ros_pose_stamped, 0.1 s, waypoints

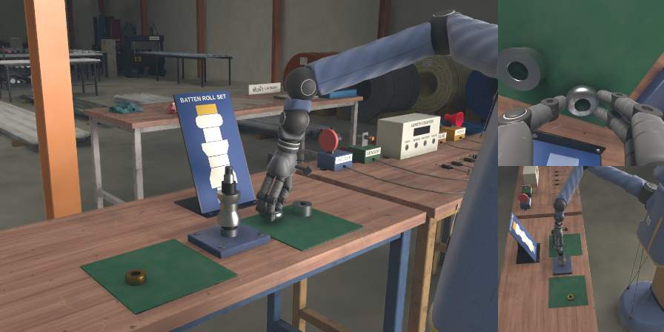R 759 -329 31, 19 7 -98, -16 99 4, 47, tips 0 -35 176, 15 36 178, -15 33 177. Base. Camera -11 777 508, 59 -76 -25, -79 -61 1
pose: {position: {x: 0.7592, y: -0.3293, z: 0.0315}, orientation: {x: -0.076, y: 0.992, z: 0.029, w: 0.097}}
gripper: {position: 0.0466}
thumb: {thumb_x: 0.0000, thumb_y: -0.0347, thumb_z: 0.1761}
index: {index_x: 0.0152, index_y: 0.0359, index_z: 0.1779}
middle: {middle_x: -0.0152, middle_y: 0.0328, middle_z: 0.1774}
base: {forward: 0.0000, left: 0.0000, turn_left: 0.000}

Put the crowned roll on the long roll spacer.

pose: {position: {x: 0.7586, y: -0.3200, z: 0.0726}, orientation: {x: -0.075, y: 0.992, z: 0.029, w: 0.097}}
gripper: {position: 0.0326}
thumb: {thumb_x: 0.0000, thumb_y: -0.0161, thumb_z: 0.1711}
index: {index_x: 0.0152, index_y: 0.0192, index_z: 0.1737}
middle: {middle_x: -0.0152, middle_y: 0.0198, middle_z: 0.1744}
base: {forward: -0.0002, left: 0.0002, turn_left: 0.000}
